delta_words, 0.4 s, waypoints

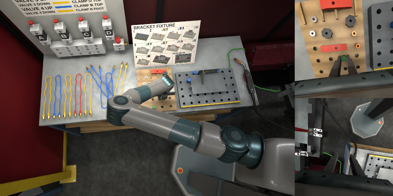R 818 1038 343, 0 100 0, -99 0 -11, 46. L 111 1180 364, 0 100 0, 100 0 10, 21. Base. Camera 1199, 1 96 29, 100 -2 0

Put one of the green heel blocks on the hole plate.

R right 0 tipaway 0 L up 22 tipaway 0 close 21 B500500500
